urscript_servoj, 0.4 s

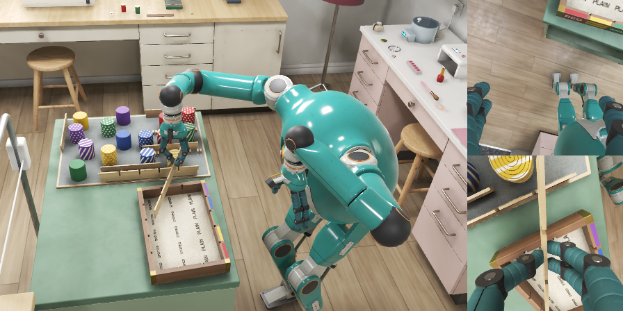R joints 92 65 -40 105 -85 102 96, 503 -179 135, 2 18 -98, -82 56 9, 0, tips 0 -8 144, 12 7 146, -12 7 146. L joints 116 94 -47 130 -53 107 -18, 330 251 248, -1 0 -100, 0 -100 0, 126, tips 0 75 145, 12 -74 147, -12 -74 147. Torso joints 380. Base. Camera 953 1077 1242, -37 -69 -63, -90 43 6
servoj([1.6079, 1.1416, -0.6980, 1.8409, -1.4803, 1.7752, 1.6703]) # right
rq_move(255) # right
set_thumb([0.000, -0.008, 0.144]) # right
set_index([0.012, 0.007, 0.146]) # right
set_middle([-0.012, 0.007, 0.146]) # right
servoj([2.0225, 1.6381, -0.8233, 2.2725, -0.9272, 1.8605, -0.3064]) # left
rq_move(0) # left
set_thumb([0.000, 0.075, 0.145]) # left
set_index([0.012, -0.074, 0.147]) # left
set_middle([-0.012, -0.074, 0.147]) # left
set_torso([0.380])
set_base([0.000, 0.000, 0.0000])

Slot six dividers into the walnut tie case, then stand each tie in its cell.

servoj([1.8080, 0.8664, -0.8805, 1.5040, -1.5323, 1.7537, 1.3600]) # right
set_thumb([0.000, 0.018, 0.128]) # right
set_index([0.012, -0.015, 0.134]) # right
set_middle([-0.012, -0.016, 0.133]) # right
servoj([2.0208, 1.6400, -0.8231, 2.2726, -0.9271, 1.8585, -0.3085]) # left
